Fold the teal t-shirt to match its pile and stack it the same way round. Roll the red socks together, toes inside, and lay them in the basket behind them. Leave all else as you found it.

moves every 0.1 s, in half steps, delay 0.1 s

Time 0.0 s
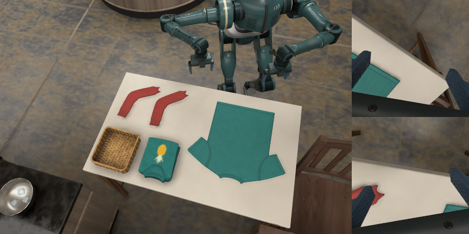C562 R510824492499600501599500511110e465782550 L608817466499600500599501512110e675771500

hold
B503500497
B512500490
B524500481
B537499471
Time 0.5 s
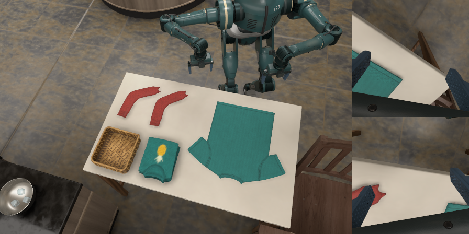C562 R509823491499600500600501509110e465782550 L606816463499600500600501510110e674771498

B548498463
B556498456
B562497451
B565497448
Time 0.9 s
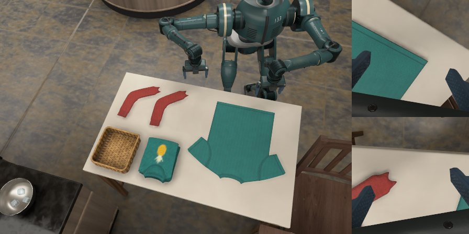C562 R500824480500600501600500498110e464783545 L594817441500600500600500498110e666771471

B566497447
B565497447
B562497450
B556497455
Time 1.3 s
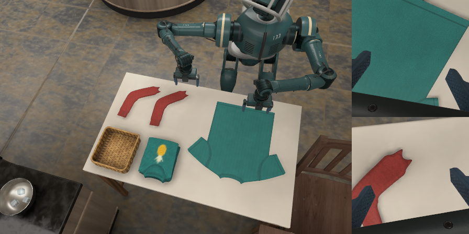C562 R487824468500600501598500482110e461783538 L574817415500600500598500483110e650771434

B548498462
B539499469
B528499478
B515500487
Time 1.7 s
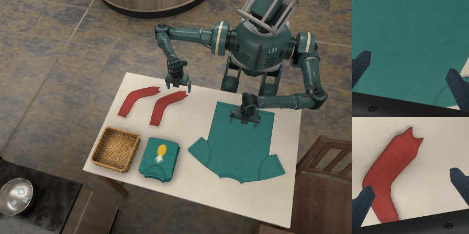C562 R476824461500600501596500471110e458783532 L556817398500600501596500472110e631771404

hold
hold
hold
hold
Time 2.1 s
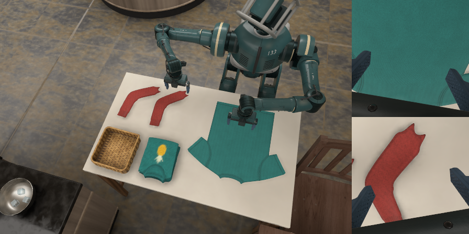C562 R476823461500600501596500471110e458782532 L555817398500600500596500471110e630771403

hold
hold
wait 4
Re499508498 Le499500498
hold
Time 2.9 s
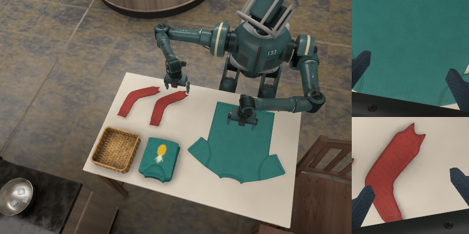C562 R475824461500600501596501471110e458783532 L555817398500600500596500471110e630771403

hold
hold
hold
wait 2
Re500530492 Le499500498
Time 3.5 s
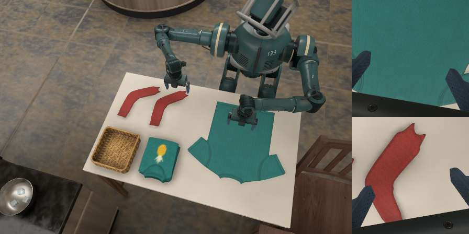C562 R475824461500600501596500471110e458783532 L555817398500600500596500471110e630771403

Re500540492
Re500548485
Re501554481
Re502562472
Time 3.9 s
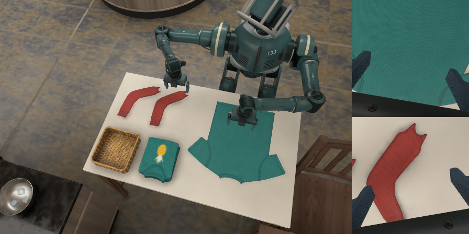C562 R475823462500600501595501470110e458787532 L555817398500600500596500471110e630771403

R508500493500498500460e501544477 L501500498500500500460
R529504491500500500460e495488489 L510504491500500500460
R549506488500500500460e492470481 L520508482500500500460
R562508486500500500460 L526512476500500500460
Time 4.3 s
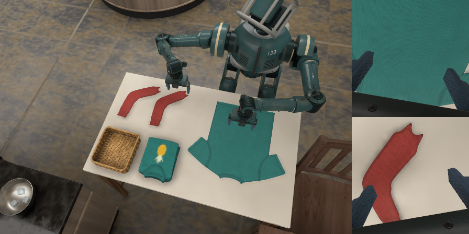C562 R478824460500600501596500471100e457794527 L556817397500600500596500471098e630771403

R572508481499500498460 L527512473500500500460
R577508479500500500460e504558422 L527514473500500500460
R577508479500500500460e504532424 L527514473500500500464
R575508480500500500468e506516427 L529514473
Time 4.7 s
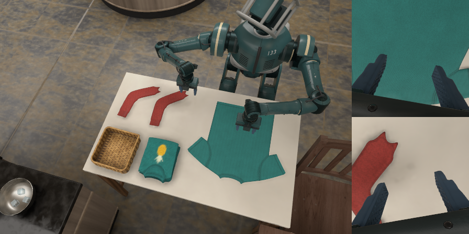C562 R492826457500600501596500471064e457801515 L561820392500600500596500471062e636773402

R576510482e509512426 L529514473
R578510481e513510423 L529514473
R578508481e518506420 L527512473
R577508479e524508418 L529512471
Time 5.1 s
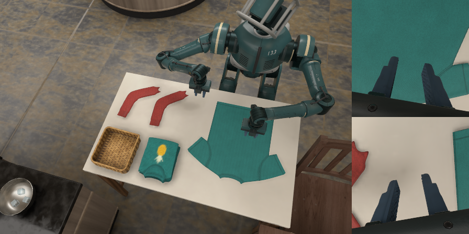C562 R509828452499600501596501470032e459804499 L567823386500600500596500471035e641775402

R575510480e531508420 L527512473
R575510480e535510421 L529514473
R576508482e539508422 L527514473
R576508482e546508424 L529514473
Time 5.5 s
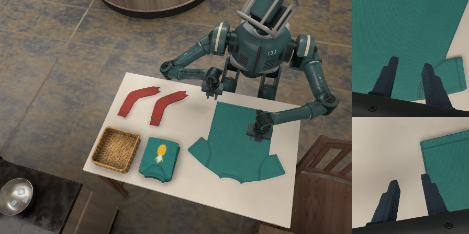C562 R525830448499600501596501470032e466806481 L573825380500600500596500471035e645776402

R575508480e552508428 L527512473
R575510480e555508434 L527512473
R576510482e555504438 L527514473
R578508481e550480437 L529514473
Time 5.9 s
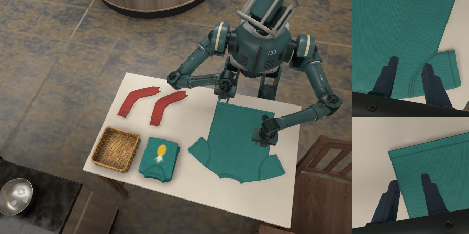C562 R541832444499600501596501470032e477807465 L579828374500600500596500471035e649778402

R577508479e545462441 L529514473
R575508480e546454445 L529512473
R576508482e549450448 L529514473
R576508482e555452452 L529514473
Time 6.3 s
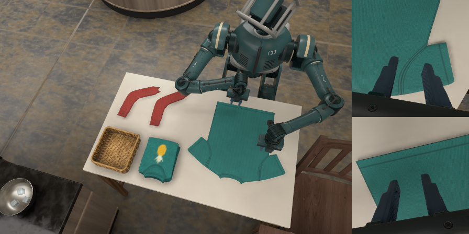C562 R558834440499600501596501471032e488801452 L585831368500600500596500471035e653779402

R575508480e556458458 L527512473
R575510480e562474463 L527512471
R575510480 L527514473
R577508479 L529514473
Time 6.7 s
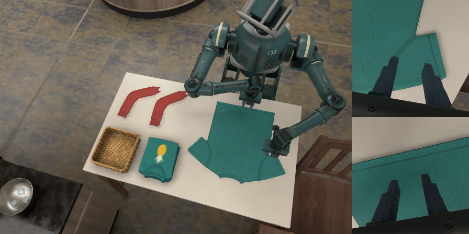C562 R576836435499600501596501471032e504792441 L592834362500600500596500471035e656781403

R575508480 L529512473
R576510482 L527512473
R576510482 L527514473
R578508481 L529514473
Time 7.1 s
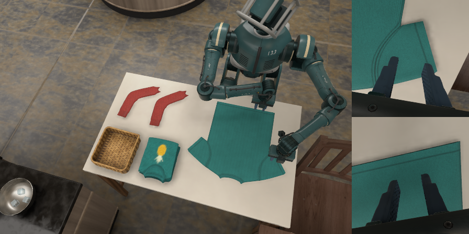C562 R590838431499600501596501471032e516793437 L597837356500600500596500471035e657782403

R577508479498500499500 L529512473
R556506485 L521508479
R525504495 L509504489
L501502498
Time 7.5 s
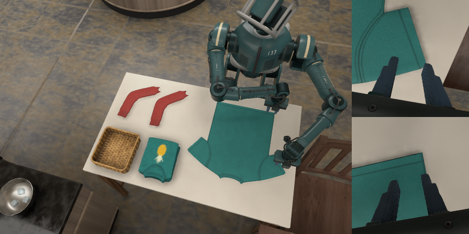C562 R605839427500600500596500471032e532793435 L603839351500600500596500471035e658783403

hold
hold
hold
R499518498 L498518501
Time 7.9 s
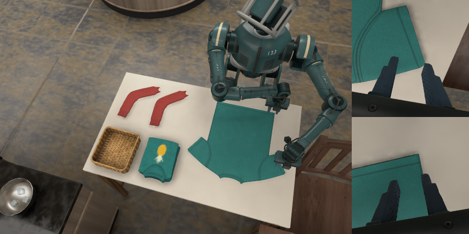C562 R605839427500600500596500471032e531793435 L603839351500600500596500471035e658783403

R499536498 L498536501
R499540498 L500542500
R500536500 L500536500499500498500
R498530501 L500530500
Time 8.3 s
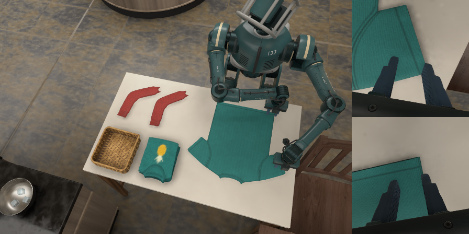C562 R605846427500600500596500471032e531796436 L603846351500600500596500471035e657786403

R498526501 L500526500
R500522500502498499500 L500520500
R500516500 L500516500
R500510500500500500500 L500510500
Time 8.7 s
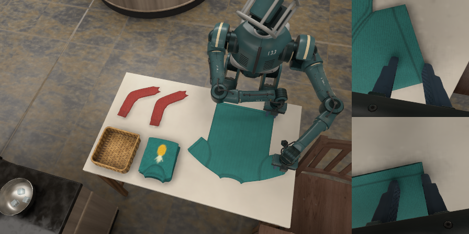C562 R605852427500600501596500471032e531799437 L603851351501600500596499471035e657788403

R500506500 L500508500
hold
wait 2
R496504501500500500493 L496506501502500499493
R492504502 L492504502
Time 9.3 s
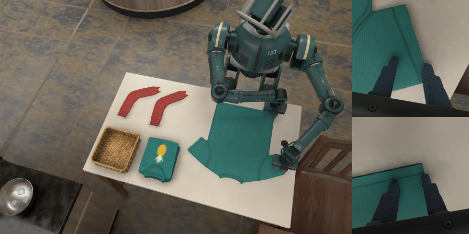C562 R605852427500600500596500471032e531799437 L603852351500600500596500471035e657789403

R492502502500500500493 L490504503500500500493
R492502502 L488504503
R492504502500500500493 L488504503500500500493
R490504503 L488504503
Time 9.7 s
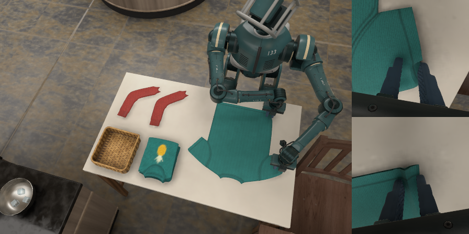C562 R604852428500600500596500471019e530799437 L601852351500600500596500471023e655789403

R494504502500500500495 L494504502500500500493
hold
R499504498502500499497 L500504500502498499497
hold
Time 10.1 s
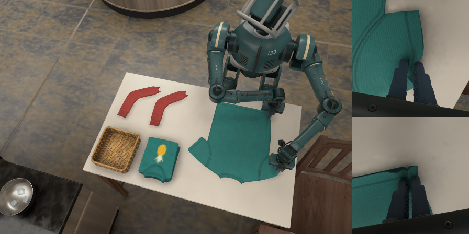C562 R603852428500600500596500471006e528799437 L600851352500600499596499471010e655789403

R500504500500500500500 L500504500500500500497
hold
hold
R498494501499500496504 L497486503499500498500
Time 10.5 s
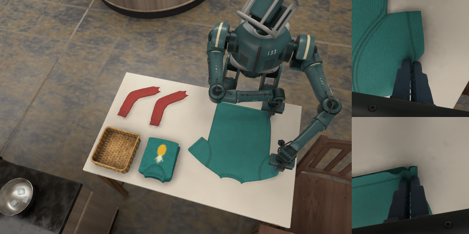C562 R603852428500600500596500471004e528800437 L600851352500600500596499471004e654789403

R494486502498500494500 L489466505497500497500
R492480502498500492500e481490499 L483456505495500497504
R492480502498500492500e479490500 L479458506495500497500
R492482502498500492500e477492500 L475460507495500497500
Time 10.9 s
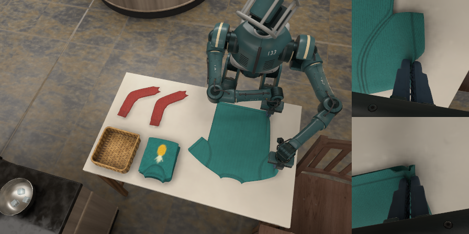C562 R602850428503600499596496471004e525799437 L598846352502600497596497471004e654786403

R490484503498500494500 L471462509494500495500
R488486503498500494500 L469464509494500495500
R487486504500500492500 L465468508495500497500
R485488505500500492500 L463470509495500497500
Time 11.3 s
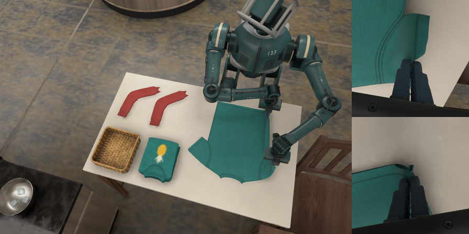C562 R599846429509600497595490471004e519798437 L591837354505600493596493471004e649781402

R485488505498500494500 L462474511495500497500
R485490505498500494500 L458476512495500497500
R485490505498500492500 L456480513494500495500
R483492507498500492500 L456484513494498495500
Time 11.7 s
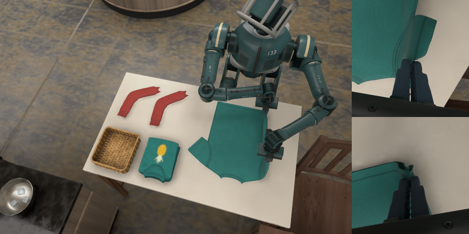C562 R596843429513599496595486471004e515798438 L584832357507599490595491472004e644779402

R483494505498500492500 L454486514495500497500
R483496505498500492500 L452488514495500497500
R483496505498500492500 L452494514493500498500
R483496505498500494500 L452498514493500498500
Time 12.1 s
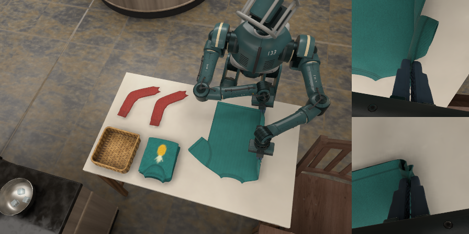C562 R593842431519598494594480472004e508799440 L574829360509599486595487472004e636777402

R483498505498500494500 L452502514495500497500
R483500505498500492500 L452506514494500495500
R481502506498500492500 L452510514494498495500
R483504505498500492500 L454512514495498497500
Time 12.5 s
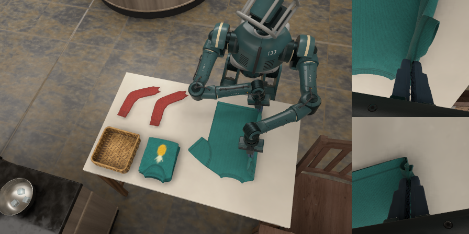C562 R589841432524597493593475472004e502800443 L564829363512598482595484473004e626776403

R485506505498500492500 L456516513495500497500
R485506505498500492500 L458520512495500497500
R485506505498500494500 L460522512493500498500
R487508504498500494500 L462524511493500498500
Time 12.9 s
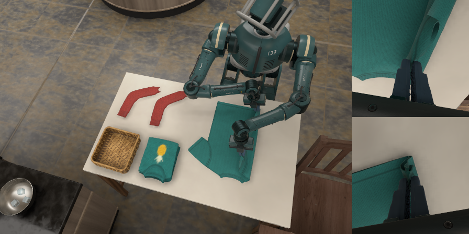C562 R586842433529595491591469472004e496802447 L554832366514597479595480475004e616778406

R488510503498500492500 L465526510495498497500
R487510504498500492500 L467530510495498497500
R488510503498500492500 L471532509494500495500
R490510503498500492500 L475534507494500495500
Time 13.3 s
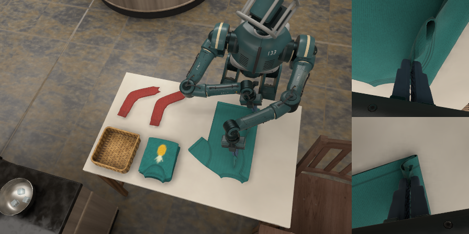C562 R583844434534593490589464473004e491805451 L547838368517595475595477477004e607781410

R492512502498500492500 L477536507495500497500
R492514502498500494500 L481536506493500498500
R494512502498500494500 L485532505493500498500
L492522502
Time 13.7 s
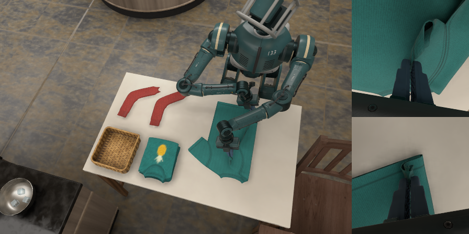C562 R581847434539591488587459474004e486808456 L541846369519594470594474478004e599786414

R500502500
hold
hold
R500500500499500498528 L498500501500498500528
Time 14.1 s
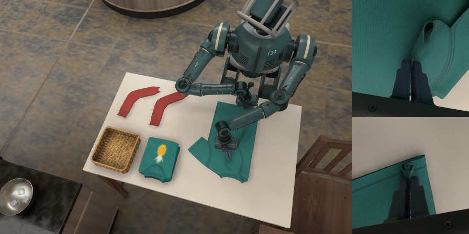C562 R581848434540591488587458474004e486808456 L541848370520593469594473478004e599786415

R498500501 L498498501
R494498502 L496498501
R492498502 L492498502501502502500
R488498503501500502500 L487498504501502504500
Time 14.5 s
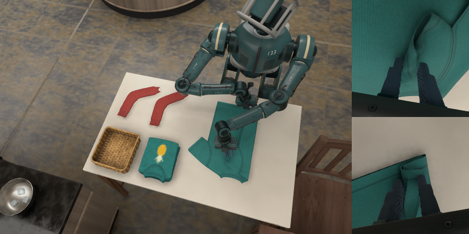C562 R580848435541590488587457474026e485809457 L540848370520593470594473479027e598786415

R481498506501500504500 L481498506502502506500
R475498507502500508500 L475500507502502508500
R469498509503500512500 L469500509501502510500
R465496510504500513500 L467496510500504513500
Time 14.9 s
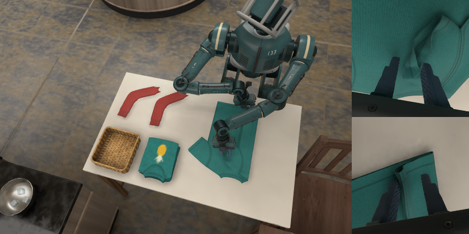C562 R576847436538592488588460473032e483807458 L537848371516594470595477477032e597786416

R462488511505500517500 L469486509500504513500
R460474512506500521500e495458489 L475474507500502513500
R458456512507500523500 L485456505501502510500
R460448512506500521500 L496446501500502508500
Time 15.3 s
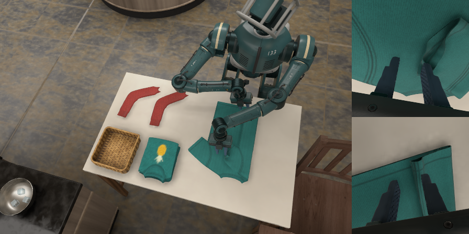C562 R568844438527596492592472472032e481802458 L530845373507595470596486475032e596785417

R473464508506500513500 L500460500502502506500
R490486503504500505500
hold
hold
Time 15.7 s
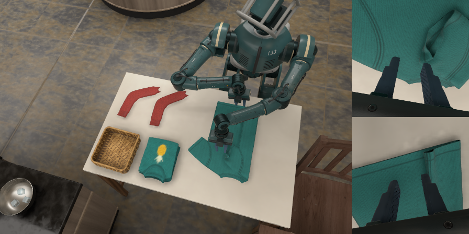C562 R563837440517598495594482471032e481795456 L530837373502596471596490474032e599781414

hold
hold
R482500501501500502500 L535510485502500501500
R462498505501500504500 L569520473506502505500
R456496505501500504500 L587524464506502507500
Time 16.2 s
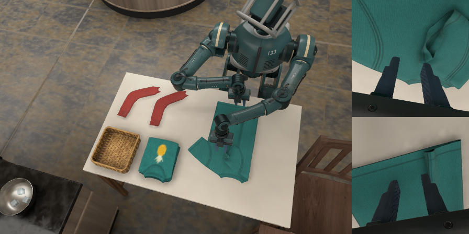C562 R561837440517599496594483471032e480795457 L532838372502596471596490474032e602781413

R456496505501500504500 L582526467506502507500
R454496505501500504500 L569534473506502507500
R453496503501500504500 L553544480505502509500
R454496505501500504500 L522540491502502508500
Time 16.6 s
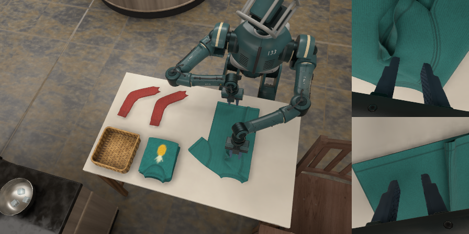C562 R552836441514599496595486471032e473793464 L549844365497597475596496472032e621784404

R454496505502500506500 L498526499
R454496505 L477512507
R454496505501500504500 L469504509
R454496505501500504500 L465500510
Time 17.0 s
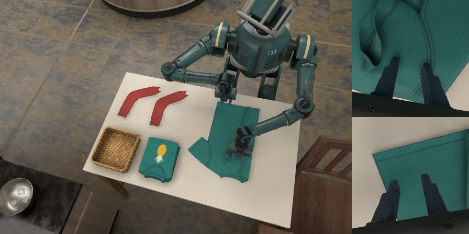C562 R542835442511599497595489471032e467792472 L550850365493597477596500471032e624787404

R456496505501500504500 L464500511498500501500
R455498503501500504500 L464500511
R454498505502500506500 L464500511
R454496505 L465500510498500501500
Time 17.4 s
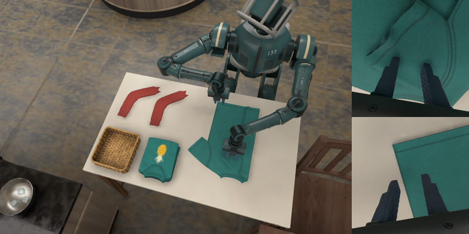C562 R532834443509600498595491471032e462790480 L542850367493597476596500471032e616788406

R454494505501500504500 L464502511
R456496505501500504500 L464502511
R455496503501500504500 L464500511
R453498503501500504500 L465500510498500501500
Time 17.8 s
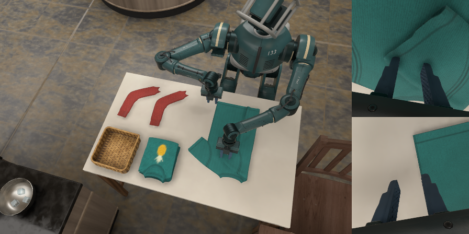C562 R522833444506600499596494471032e459789488 L535850369493597475596500471032e609788409

R454496505501500504500 L465500510
R454496505501500504500 L464502511498500501500
R456496505502500506500 L464496513
R456496505 L472470519
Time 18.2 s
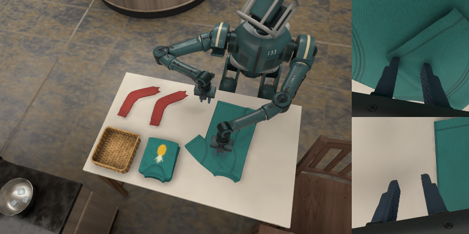C562 R511832446503600500596497471032e456787498 L526850372493596474596499471032e598788415

R457496504501500504500 L482446522
R474498504 L490456515
R490500501
L500500500
